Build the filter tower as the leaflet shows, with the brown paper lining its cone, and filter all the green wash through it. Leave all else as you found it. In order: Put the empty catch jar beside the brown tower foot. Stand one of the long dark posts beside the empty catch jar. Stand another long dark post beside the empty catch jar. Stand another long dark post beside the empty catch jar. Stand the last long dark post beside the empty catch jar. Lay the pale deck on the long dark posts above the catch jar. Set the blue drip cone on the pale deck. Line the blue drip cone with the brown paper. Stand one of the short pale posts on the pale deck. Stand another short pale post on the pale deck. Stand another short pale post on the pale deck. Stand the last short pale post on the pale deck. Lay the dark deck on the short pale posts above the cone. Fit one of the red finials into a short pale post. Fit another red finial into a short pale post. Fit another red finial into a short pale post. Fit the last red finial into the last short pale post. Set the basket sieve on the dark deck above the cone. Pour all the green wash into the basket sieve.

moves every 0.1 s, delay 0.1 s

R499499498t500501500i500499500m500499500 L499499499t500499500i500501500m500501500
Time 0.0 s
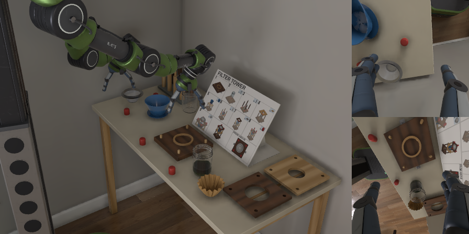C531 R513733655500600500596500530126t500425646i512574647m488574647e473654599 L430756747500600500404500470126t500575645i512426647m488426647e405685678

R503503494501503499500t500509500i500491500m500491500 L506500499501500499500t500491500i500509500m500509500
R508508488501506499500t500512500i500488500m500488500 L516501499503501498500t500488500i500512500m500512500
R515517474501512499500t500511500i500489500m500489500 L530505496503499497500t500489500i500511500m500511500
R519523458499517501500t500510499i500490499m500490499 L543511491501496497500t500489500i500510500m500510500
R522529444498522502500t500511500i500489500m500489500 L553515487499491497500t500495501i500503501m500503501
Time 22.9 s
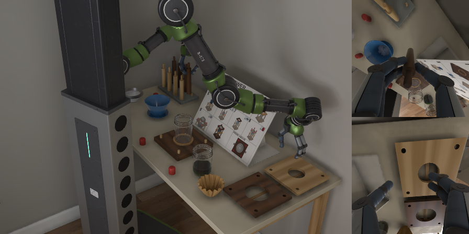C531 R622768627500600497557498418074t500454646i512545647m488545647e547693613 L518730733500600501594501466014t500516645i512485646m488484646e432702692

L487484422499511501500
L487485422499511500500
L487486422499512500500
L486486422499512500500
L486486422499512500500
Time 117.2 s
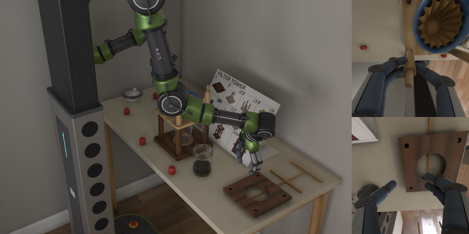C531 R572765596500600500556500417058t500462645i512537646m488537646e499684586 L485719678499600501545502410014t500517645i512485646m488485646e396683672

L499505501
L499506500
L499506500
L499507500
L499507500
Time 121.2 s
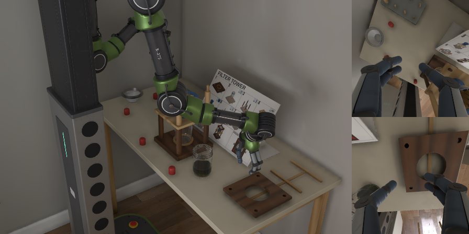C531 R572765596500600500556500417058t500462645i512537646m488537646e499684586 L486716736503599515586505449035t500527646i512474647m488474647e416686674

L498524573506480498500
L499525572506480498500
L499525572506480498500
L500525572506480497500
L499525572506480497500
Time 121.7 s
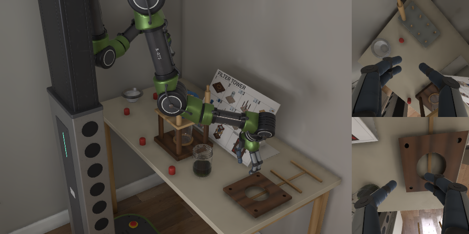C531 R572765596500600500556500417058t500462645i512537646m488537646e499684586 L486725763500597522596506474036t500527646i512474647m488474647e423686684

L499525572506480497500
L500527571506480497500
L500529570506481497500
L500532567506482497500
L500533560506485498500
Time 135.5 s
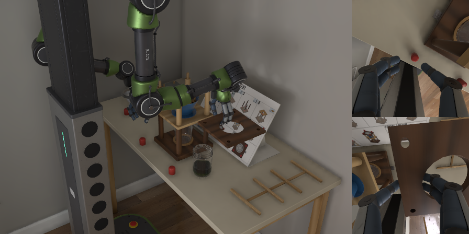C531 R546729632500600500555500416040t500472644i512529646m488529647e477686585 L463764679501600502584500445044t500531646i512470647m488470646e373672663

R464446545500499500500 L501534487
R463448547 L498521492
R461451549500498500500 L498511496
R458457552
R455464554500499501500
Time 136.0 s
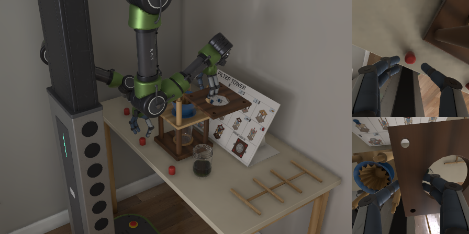C531 R533709650500600500556500417040t500472644i512529646m488529647e480686585 L464777673500600500582500443044t500531646i512470647m488470646e377676670

R453473557
R450481558
R449492559500500500500
R449503557
R454514551
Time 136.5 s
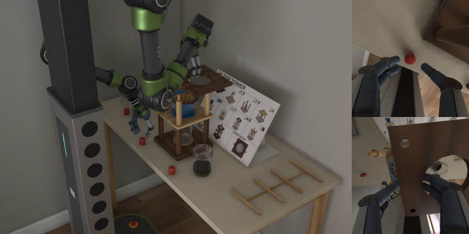C531 R515699672500600500556500417040t500472644i512529646m488529647e485686593 L464778674500600499582500443044t500531646i512470647m488470646e378676670

R462523542t500528490i500473491m500474491
R474526529
R486526517
R494519507
hold
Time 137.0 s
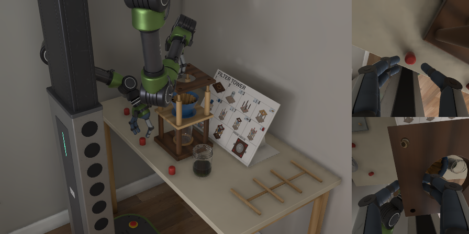C531 R501706688500600500556500417040t500472644i512529646m488529647e485685598 L464778674500600499582500443044t500531646i512470647m488470646e378676670

hold
R500501499
R500500499500501499500
hold
hold
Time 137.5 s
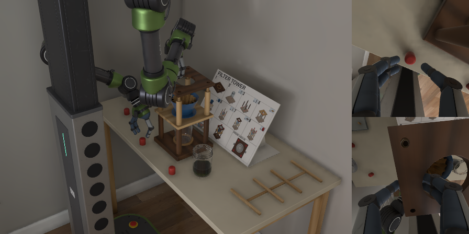C531 R501709688500600500556500417040t500472644i512529646m488529647e485685597 L464778674500600499582500443044t500531646i512470647m488470646e378676670

hold
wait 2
L500500498
R500499498499500500500 L501500498
hold
hold
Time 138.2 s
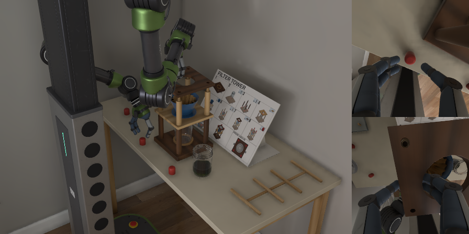C531 R501710688500600500556500417040t500472644i512529646m488529647e485685597 L464778673500600499582500443044t500531646i512470647m488470646e378676671

hold
hold
R499499500498500499500
R499499501497500498500
R499499501496500497500
R499500501496500497500
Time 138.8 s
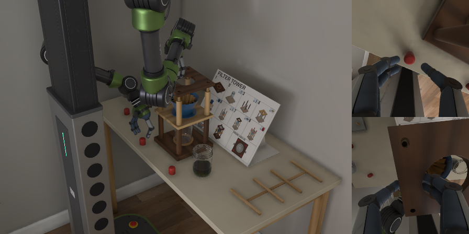C531 R501710688501600499556499417040t500472644i512529646m488529647e485685598 L464778673500600499582500443044t500531646i512470647m488470646e378676671

R499502500
R499504500
R499505499
R499506499
R500507498
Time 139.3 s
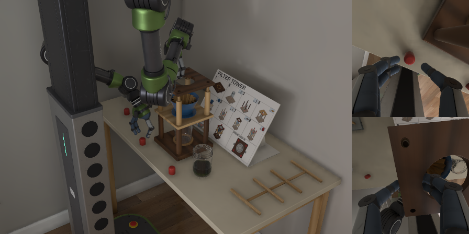C531 R501711689503600496555495417040t500472644i512529646m488529647e485685599 L464778673500600499582500443044t500531646i512470647m488470646e378676671

R500507499
R500507499
R499506499
R499506499
R499506499
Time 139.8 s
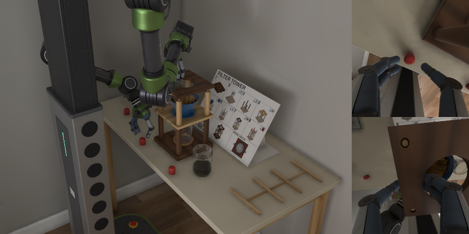C531 R501714689502600496555495417040t500472644i512529646m488529647e485685598 L464778673500600499582500443044t500531646i512470647m488470646e378676671

R500507499
R500507499
R500507499t500527491i500473490m500473490
R500507499
R499506499
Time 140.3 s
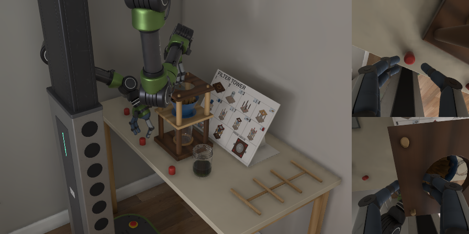C531 R501718689503600496555495417040t500472644i512529646m488529646e485685597 L464778673500600499582500443044t500531646i512470647m488470646e378676671

R499506499
hold
hold
R500502498
hold
R500499499
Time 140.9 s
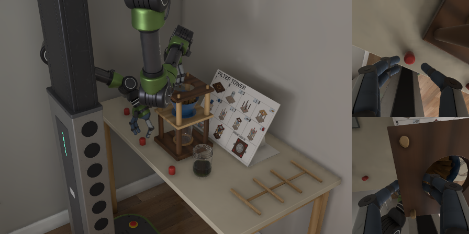C531 R501719689503600496555496417040t500472644i512529646m488528646e484685597 L464778673500600499582500443044t500531646i512470647m488470646e378676671

hold
hold
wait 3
R500499499500500500500t500519495i500482495m500482495 L500506499
Rt500504499i500496499m500496499 L500512499501500500500
Rt500499500i500501500m500501500 L500520499
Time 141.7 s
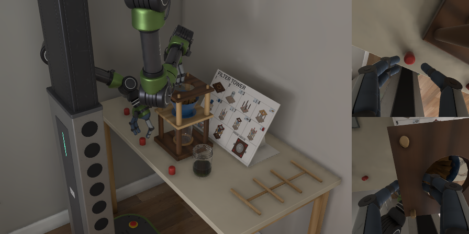C531 R501718689502600496555496417041t500471644i512529646m488529646e484685597 L464778673500600499582500443044t500531646i512470647m488470646e378676671

R500497499t500498500i500502500m500502500 L500524499t500495500i500504500m500504500
R499490499t500497500i500503500m500503500 L500524499i500505500m500505500
R499480499t500495500i500505500m500505500 L500520499t500495500i500505500
R501470495500501500500t500494501i500505500m500506500 L499513500t500495500i500505500m500505500
R504464487500503500500t500496501m500504500 Lt500495500i500505500m500505500
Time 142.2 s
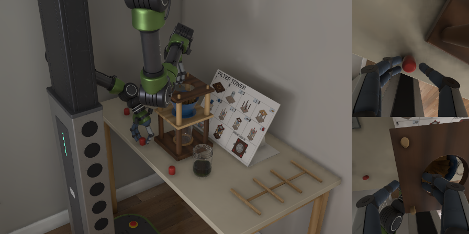C531 R501715689502600496555495417050t500466644i512534646m488533647e485685598 L464787673500600500582500443035t500526646i512475647m488474646e382678672

R511465470500508500500i500502500 Lt500495500i500505500
R517469453500513500500t500499500 Lt500495500i500505500m500505500
R523478438500516500500 Lt500495500i500505500m500505500
R525485431501518500500 Lt500495500i500505500
R526494427501519500500 Lt500497499i500503499m500502499
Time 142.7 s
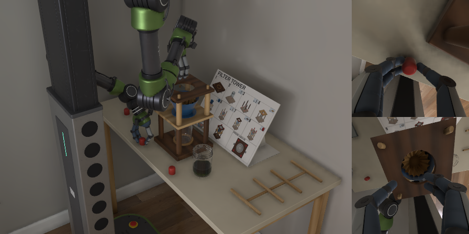C531 R506704675502600497544496410056t500463645i512536646m488536646e483686592 L464788673500600500582500443023t500520646i512480647m488480647e383678672

R525501427501520500500t500504500i500496500m500496500 L500498499t500490496i500507497m500506498
R525509427500520500500t500505500i500495500m500495500 L500489499t500484493i500512495m500511496
R523514428500520500500 L500478499t500483492i500513495m500513495
R518522429500521499500t500501500i500499500m500499500 L499463499t500484493i500514495m500514495
R512530432500522499500t500507499i500495499m500495499 L498450499
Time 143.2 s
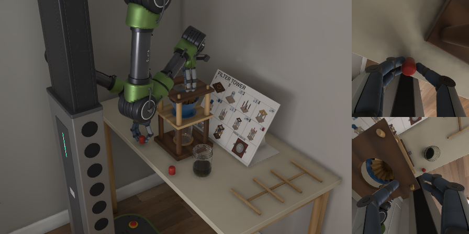C531 R516705648500600498520498402048t500467645i512532646m488532647e470684573 L464784673500600500582500443020t500517644i512481646m488480646e382678672

R502542439499521498500t500503500i500498500m500498500 L496438499t500485494
R492552447499520498500t500509498i500493499m500493499 L495430499
R483560457499518498500t500498501i500500501m500500501 L493425499500500499500
R478565464500517498500 L492423497
R476568472500516499500 L494423495499501499500
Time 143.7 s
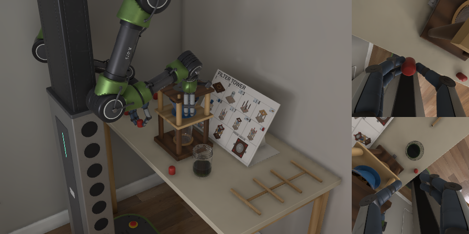C531 R515722627501600498493498400039t500472645i512528646m488528646e446675561 L463760673501600500582499443020t500517644i512481646m488480646e371672671

R475570477501514499500 L499423491499502499500
R475571483501513499500m500501500 L510426487499504499500
R475572488501511499500 L522429483500505500500
R477573494501510500500 L533434481500505501500
R479573499502509500500 L541438479501506501500
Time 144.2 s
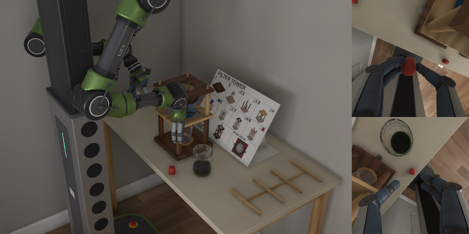C531 R505749619501600498475499403044t500469646i512529647m488530647e437667551 L465732668502600500580498440020t500517644i512481646m488480646e363667675

R483568502502507501500 L547441478501506502500
R486560503 L550443476501506502500
R490548501501503500500 L552445475500507501500
R494536499 L553449474500507501500
R496522498 L555457471500508501500
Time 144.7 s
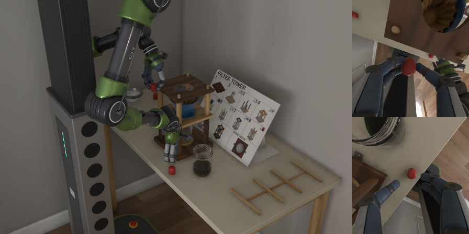C531 R500773620500600500468500405044t500469646i512529647m488530647e449670546 L483710660501600500574500433020t500517644i512481646m488480646e385679683

L556468470500508501500
L553485471500508500500
L546502474499507500500
L533515481499505500500
L519520489
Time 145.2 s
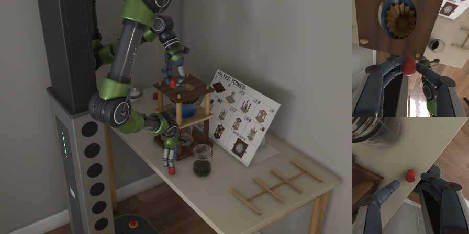C531 R499777619501600500467500405044t500469646i512529647m488530647e452671546 L503701649499600501567501426020t500517644i512481646m488480646e415686679

L508516495t500486495m500515495
hold
hold
hold
hold
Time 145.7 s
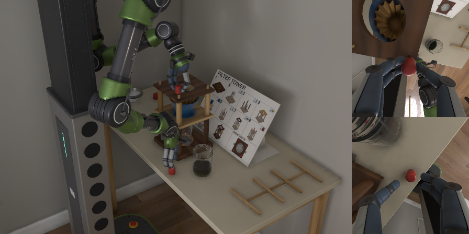C531 R499777619501600500467500405044t500469646i512529647m488530647e452671546 L506706647500600500566500425020t500518645i512482646m488480646e418686679

hold
R500500500
hold
L499500501
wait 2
L499500501
hold
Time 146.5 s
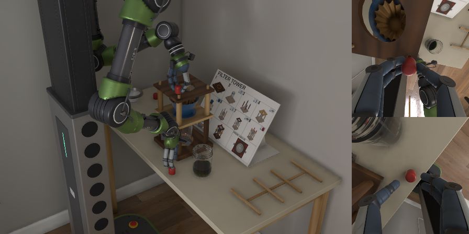C531 R499777619501600500467500405044t500469646i512529647m488530647e452671546 L506706647500600500566500425020t500518645i512482646m488480646e418686679

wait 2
L500500501501500501500
L501501501502500502500
L501502501502500503500
L501503501
L500504501
L500505500
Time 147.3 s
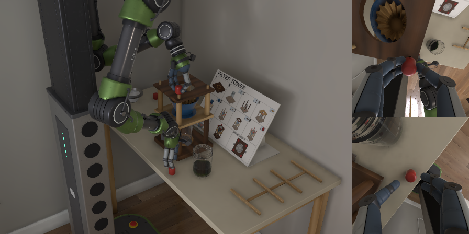C531 R499777619501600500467500405044t500469646i512529647m488530647e452671546 L506707647497600502566503425020t500518645i512482646m488480646e420686678

L499506500
L499506500
L499507500
L500507500
L500507500
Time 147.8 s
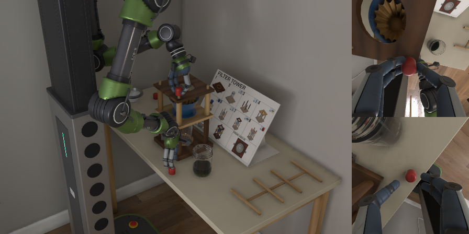C531 R499777619501600500467500405044t500469646i512529647m488530647e452671546 L506710647497600502566504425020t500518645i512482646m488480646e419686678

L500506501
L499506501
L499506501
L499507500
L499506500
